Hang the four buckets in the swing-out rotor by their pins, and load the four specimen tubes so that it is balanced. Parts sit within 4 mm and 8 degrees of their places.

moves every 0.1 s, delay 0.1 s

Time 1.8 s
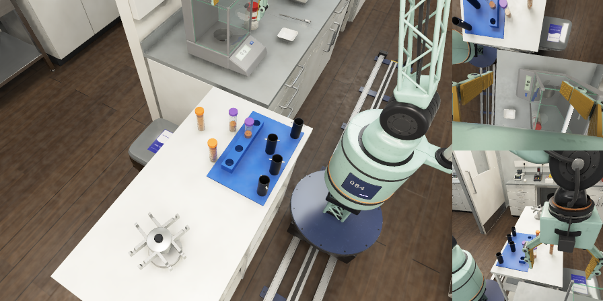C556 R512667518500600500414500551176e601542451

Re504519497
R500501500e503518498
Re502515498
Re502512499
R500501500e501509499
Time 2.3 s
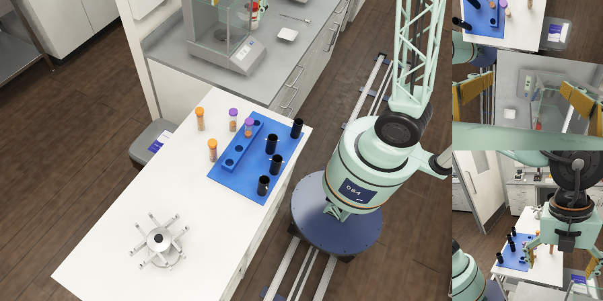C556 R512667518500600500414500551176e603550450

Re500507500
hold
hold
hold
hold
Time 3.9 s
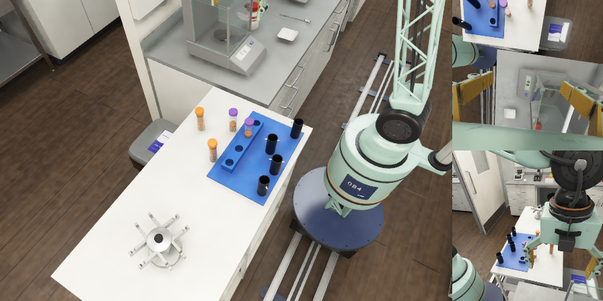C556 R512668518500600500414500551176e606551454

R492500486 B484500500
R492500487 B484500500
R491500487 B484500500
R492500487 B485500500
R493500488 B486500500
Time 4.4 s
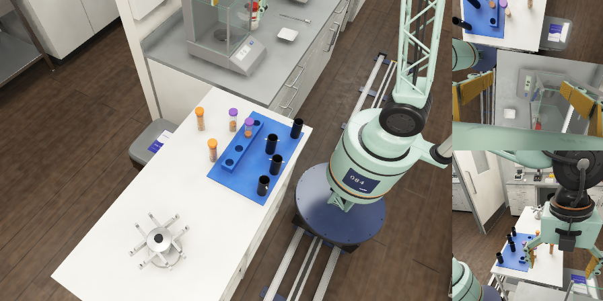C556 R512667518500600500414500551176e609551460

R494500488 B487500500
R494500490 B488500500
R495500491 B489500500
R495501493 B491500500
R497500495 B493500500
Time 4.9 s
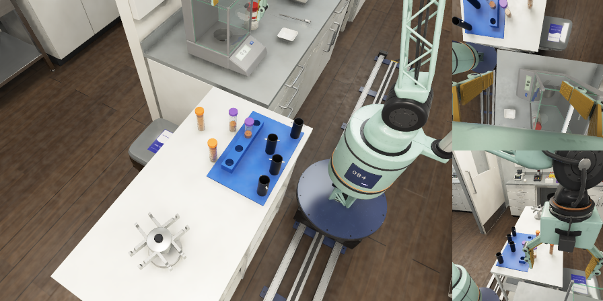C556 R512667518500600500414500551176e612551463

R497500496 B496500500
hold
hold
hold
hold
R503500496
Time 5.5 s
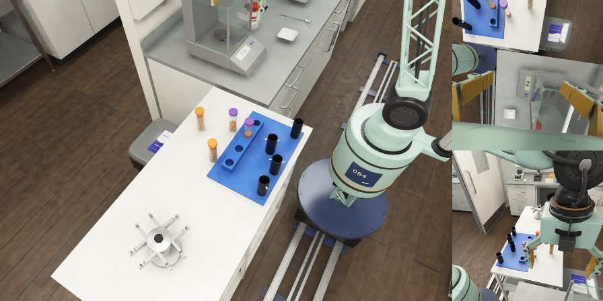C556 R512667518500600500414500551176e612551464

R507500490500500500485
R513499480500503500500
R518501472500506500471
R525502463500511500500
R529505457500515500477
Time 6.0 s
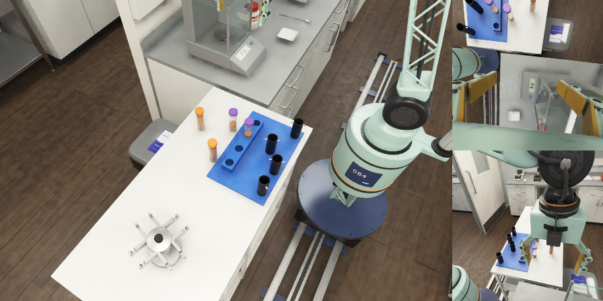C556 R517668510500600500416500555155e618549459

R531509455499517499500
R530512455499518499479
R529516456498519499500
R529519456498520499480
R527524459498519499500
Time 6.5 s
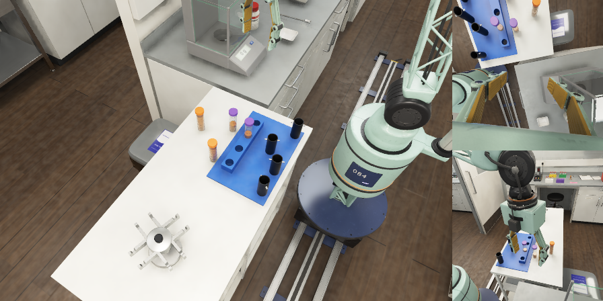C556 R533673487499600502438498578117e636544447

R527526460498519499480
R527527460498519500500
R527528460498519500479
R526529460498519500500
R526529461497519499483
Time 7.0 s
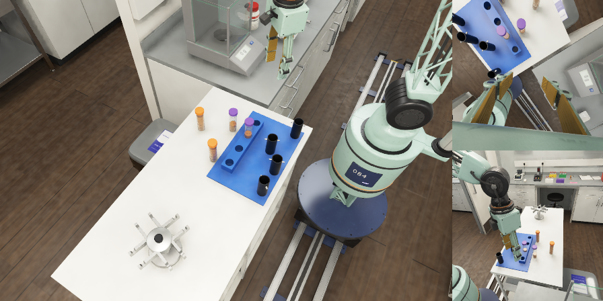C556 R548688465499600502470497595079e647542441

R526529461497519499500
R526529461497519500500
R525529462497520500500
R523527465497519500500
R518522471497518500500
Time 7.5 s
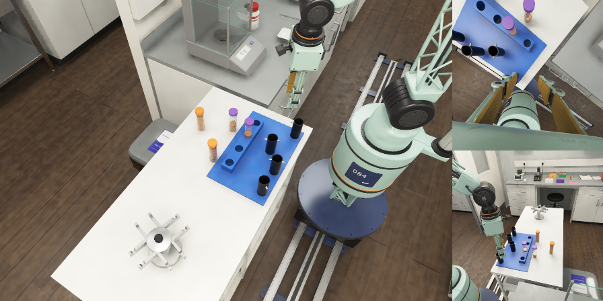C556 R563705443499600503511497599063e651542438

R515517478497517500500
R509512486497513499500
R506508491497508499500
R502503495
hold
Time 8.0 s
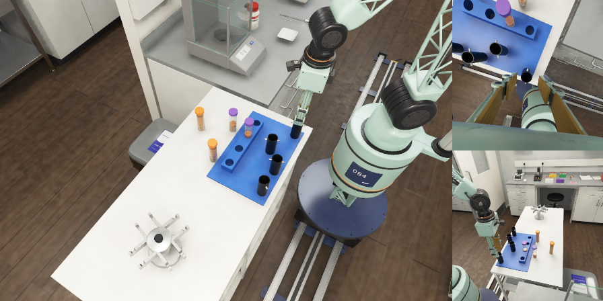C556 R569712434500600501534499594063e650542437

hold
hold
R500505500
R499511500
R499516500
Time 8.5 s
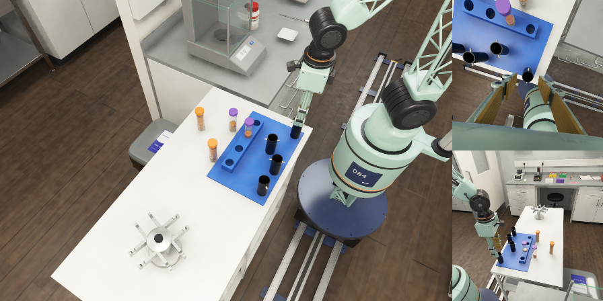C556 R569713433500600500533500594063e650542437

R500518501
R500515501
R500510500
hold
R500501500
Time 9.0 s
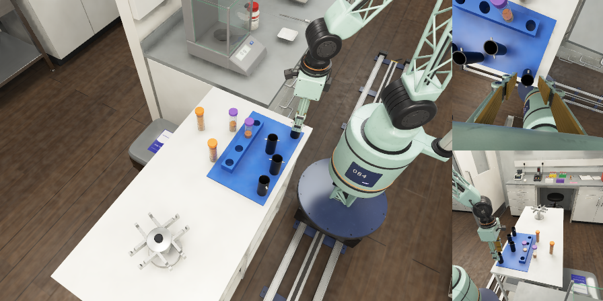C556 R569721434500600500533500594063e641543437

R500500500
R500500500500500500465
R500500500
hold
hold
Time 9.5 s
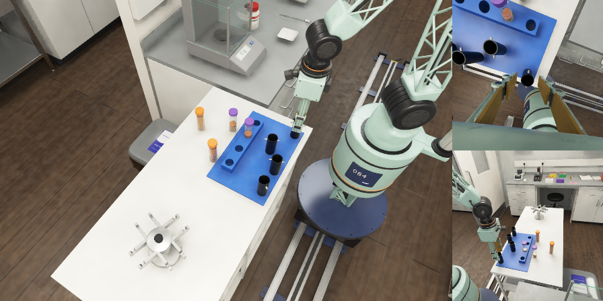C556 R569721434500600500533500594062e641543437

hold
hold
hold
hold
R500495500
R499488500
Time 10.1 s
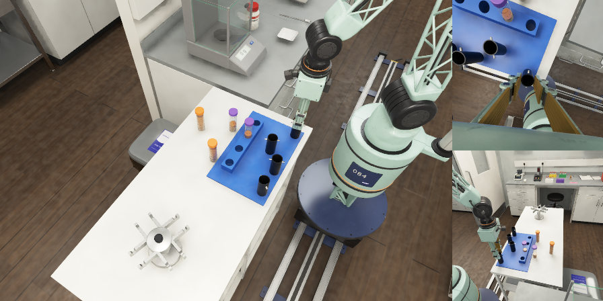C556 R569721434500600500533500594036e641543437

R497479498
R493473496500499500500
R483465491
R474462486500498499500
R467461482500496499500
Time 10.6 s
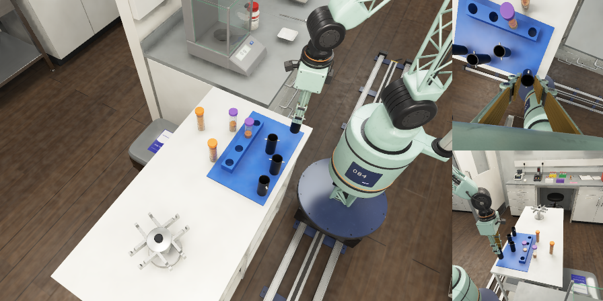C556 R564707431499600500532500595036e651542437

R463463480499495500500
R460469475499494500500
R457478471499492500500
R455487467499491500500
R454493465498490501500
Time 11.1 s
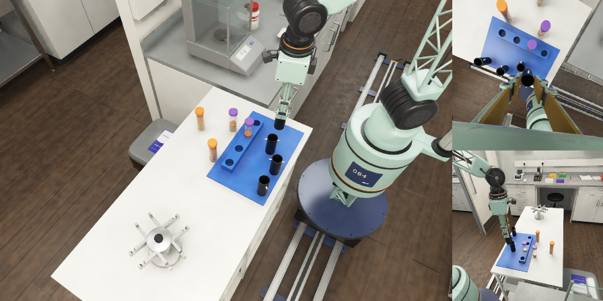C556 R543690418501600502521498598036e639543433

R454497464498489502500
R454500464498488502500
R455501464498486501500
R454501463498485501500
R455501463498485502500
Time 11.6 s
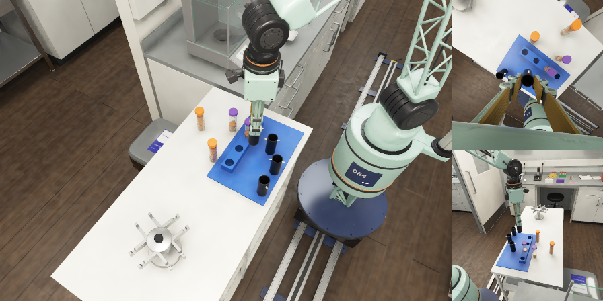C556 R522688401502600502501498600036e620547427

R455502463498485502500
R455502464498485502500
R454502464498485502500
R454501463499485502500
R454502463499485502500
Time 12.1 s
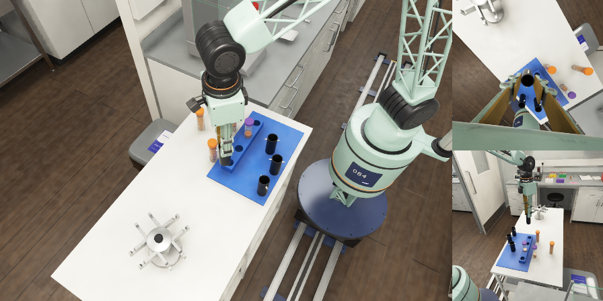C556 R496688379502600501471499596036e594558413

R455502463499485502500
R455502464498486502500
R454502463498487502500
R454502463498488502500
R454502463499490502500
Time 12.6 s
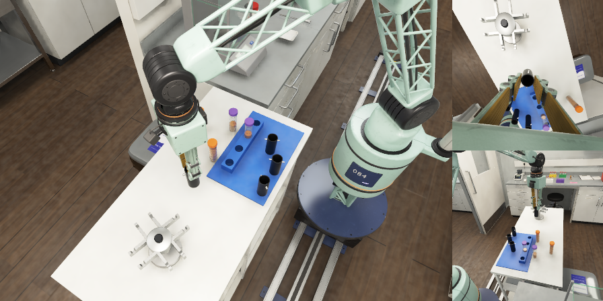C556 R472688360502600501448500585036e573572401

R455502463499491502500
R456503464499492502500
R459503467498494502500
R465503472498495502500
R472502478499496502500
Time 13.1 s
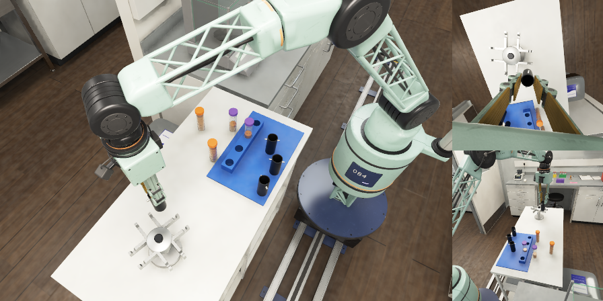C556 R450688342502600501436500577036e553592388

R481502485499497502500
R489502491
R495501495
hold
hold
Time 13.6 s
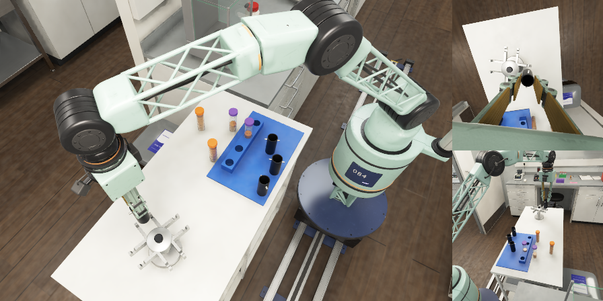C556 R442689336500600500433500574036e549598385

hold
R500504500
R500509500
R499513500
R500514500
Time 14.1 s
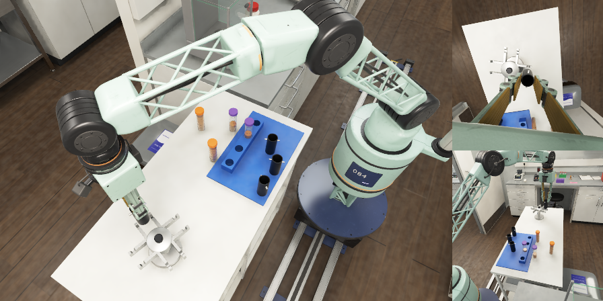C556 R442691336500600500433500574036e549598385

R500515500
R500518500
R500525500
R500531500
R500530500
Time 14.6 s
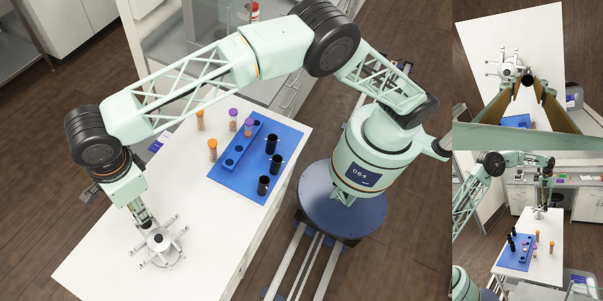C556 R442701336500600500433500574036e548599385

R500525500
R500519500
R500514500
R501509500
R501506500
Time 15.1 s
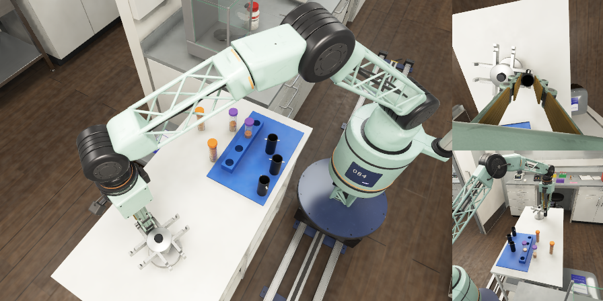C556 R442714336500600500433500574036e546602384

hold
hold
R499501500500499500515
R499501500500499500505
hold
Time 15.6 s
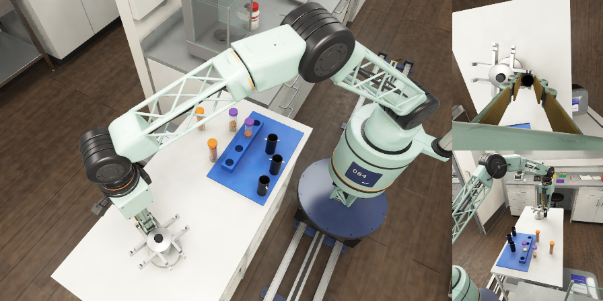C556 R442715336500600500433500574036e546602384

R500501500
hold
hold
hold
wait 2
R500494500
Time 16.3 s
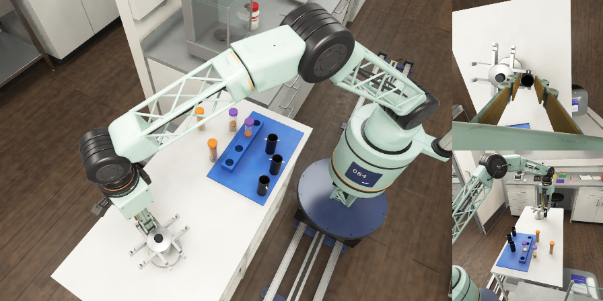C556 R442715336500600500433500574041e546602384

R501489501500500500521
R505485504500501500500
R510485508
R521488516500502500500
R531493524500503500500
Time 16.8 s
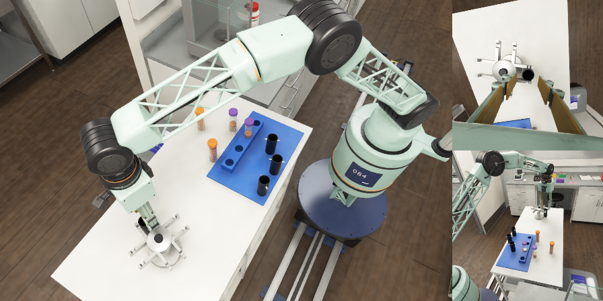C556 R447709339500600500434500575062e551595387

R539496531500505500500
R543498534500506499500
R545499535500508499500
R545499535501510498500
R545498535501511498500
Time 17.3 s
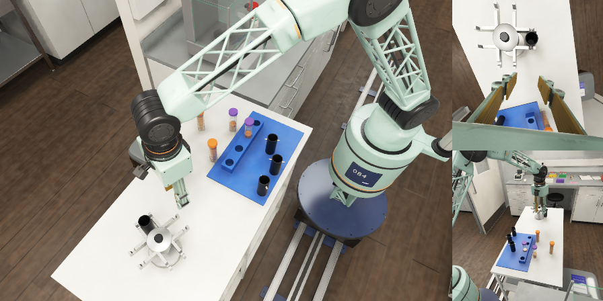C556 R467708355498600499443500582062e566578397

R544499535501512498500
R545499535501513498500
R545499535501514497500
R545499535501515497500
R544499535502516498500
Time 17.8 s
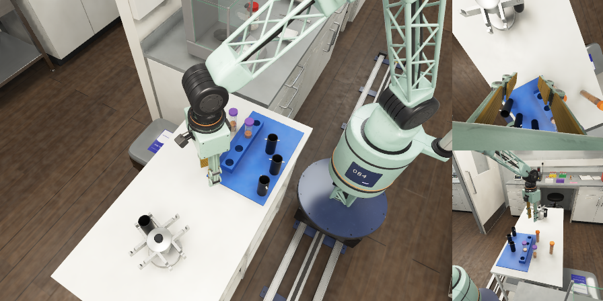C556 R494708376498600498467501594062e589561411

R544500535502515498500
R544499535501515498500
R544499535501514497500
R545499535501513497500
R544500535502512498500
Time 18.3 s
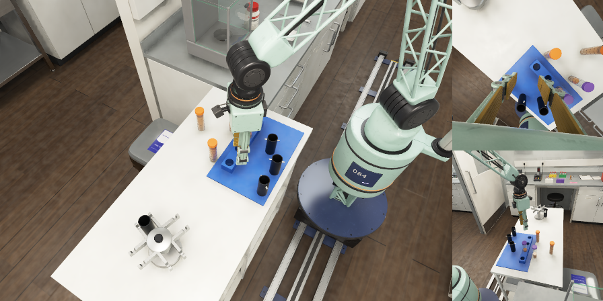C556 R518708395498600498493501600062e609551422

R544499535502511498500
R542499533502510498500
R539501531501508498500
R533504526501506497500
R524507520502505498500
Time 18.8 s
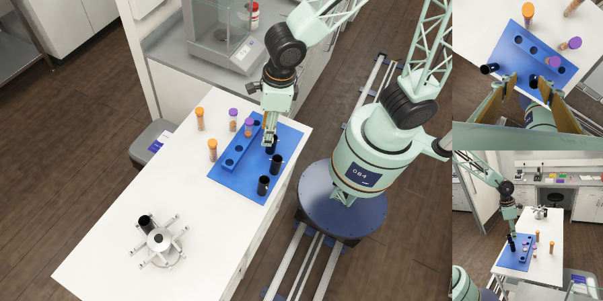C556 R540709412498600498510502599062e627545431

R513509512502503498500
R506508505502501498500
R500505501
hold
R500500500
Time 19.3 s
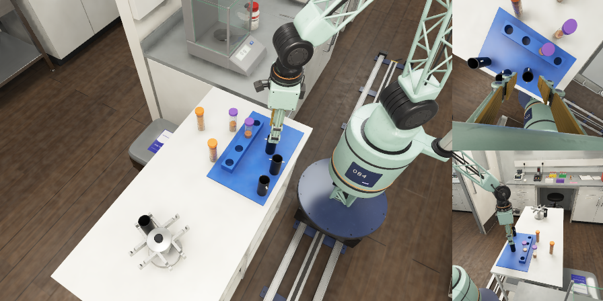C556 R543712415500600500513500599062e627545431

hold
R500501500
R499505500
R500511500500501500500
R500517500
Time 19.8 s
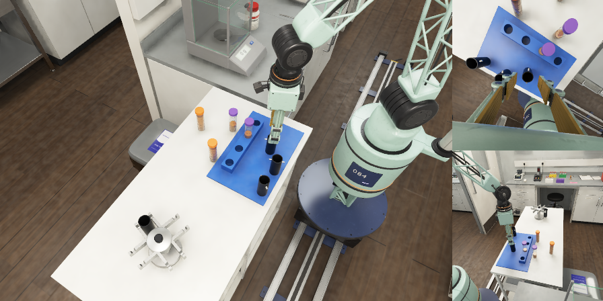C556 R543714415500600500514500599062e625546431

R500519500
R499516500
R500510500
hold
hold
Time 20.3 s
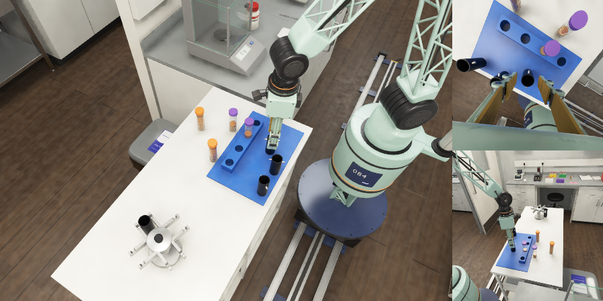C556 R543721415500600500514500599062e619547430

hold
R500501500500500500465
hold
hold
hold
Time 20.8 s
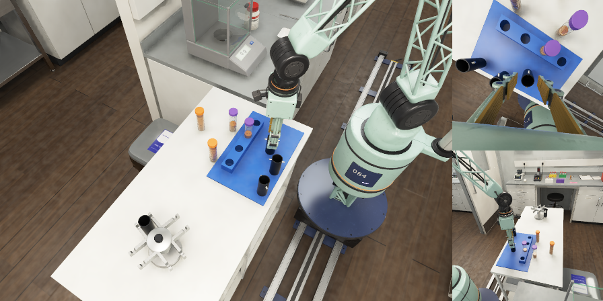C556 R543721415500600500514500599053e619547429

hold
hold
hold
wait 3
R500494500
R500488500
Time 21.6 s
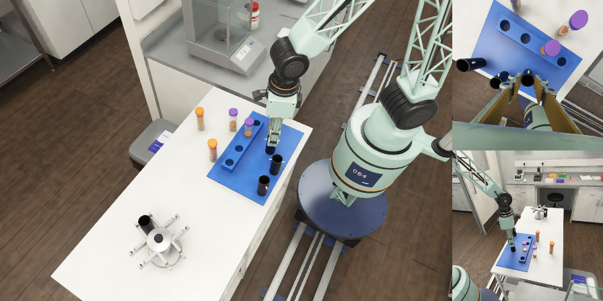C556 R543721415500600500514500599036e619547430

R501479500
R499472499
R496463494500499500500
R490459487500498499500
R482461476500497499500
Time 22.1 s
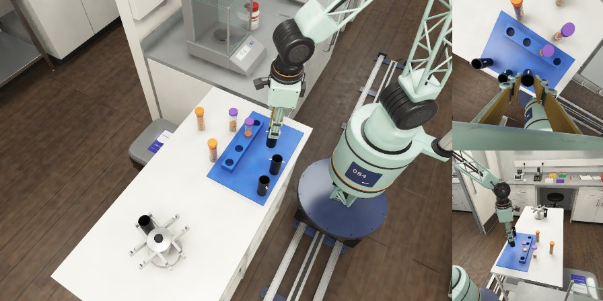C556 R542704412499600500513500599036e631544431

R474467467500496499500
R470476460500494499500
R467482456499493500500
R467488454498491500500
R466492454498490501500
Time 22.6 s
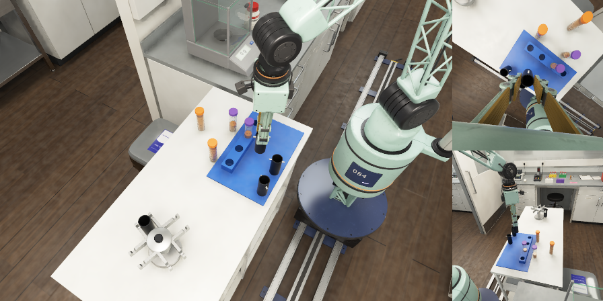C556 R528691394501600502503498600036e625546426

R466495454498489501500
R466497453498487501500
R465499453498486501500
R465500453498486501500
R465501453498485501500
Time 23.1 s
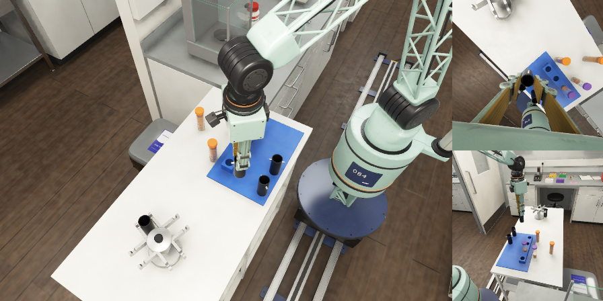C556 R508689367501600502478498597036e604554411

R466501453498485501500
R465502453498485502500
R466502453498485502500
R466502454498486501500
R465501454498487501500
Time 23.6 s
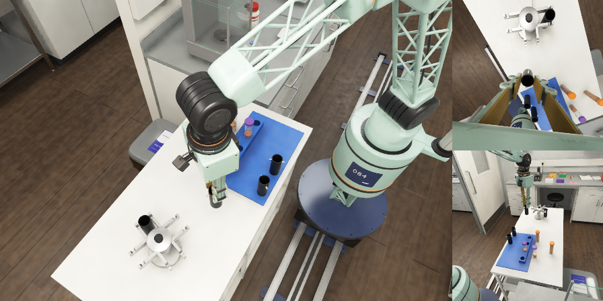C556 R491688342501600502452499588036e587566395

R465502453498488501500
R466502453498489502500
R467502455498491502500
R469501458498493502500
R473502464498494502500
